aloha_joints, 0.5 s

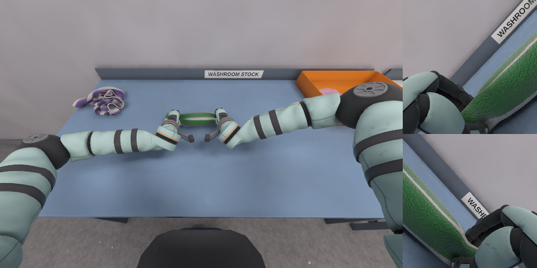R joints 100 43 -109 105 32 -80 143, 615 -75 826, 48 3 -87, 87 6 48, 17, tips 13 24 105, 17 53 105, 3 55 105. L joints 72 47 -76 108 29 -93 124, 605 107 826, 49 3 -87, -87 -6 -49, 16, tips 13 -24 104, 17 -52 105, 4 -53 105. Torso joints 172. Base. Head 0 40. Camera 188 0 1279, 60 0 -80, 0 -100 0
[1.260, 0.814, -1.324, 1.891, 0.501, -1.630, 2.163, 0.19, 0.013, -0.024, 0.104, 0.017, -0.052, 0.105, 0.004, -0.053, 0.105, 1.745, 0.753, -1.907, 1.825, 0.559, -1.397, 2.498, 0.21, 0.013, 0.024, 0.105, 0.017, 0.053, 0.105, 0.003, 0.055, 0.105, 0.172, 0.000, 0.000, 0.000, -0.001, 0.701]

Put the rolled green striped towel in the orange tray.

[1.368, 0.843, -1.259, 1.842, 0.856, -1.581, 1.991, 0.17, 0.013, -0.025, 0.104, 0.017, -0.052, 0.105, 0.004, -0.052, 0.105, 1.898, 0.774, -1.932, 1.769, 0.857, -1.148, 2.252, 0.17, 0.013, 0.026, 0.105, 0.017, 0.052, 0.105, 0.004, 0.053, 0.105, 0.171, 0.000, 0.000, 0.000, -0.002, 0.701]
